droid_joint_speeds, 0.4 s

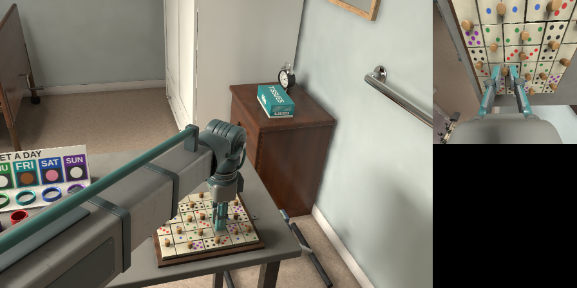R joints 74 84 99 100 0 -84 -135, 229 -630 839, 0 0 -100, 88 -48 0, 17. Torso joints 645. Base. Camera -230 -140 1485, 59 -60 -54, -69 -72 4

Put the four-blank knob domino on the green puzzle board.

[0.00, 0.04, -0.001, -0.001, 0.00, -0.04, 0.00, 0.73, 0.000, 0.000, 0.000, 0.000]
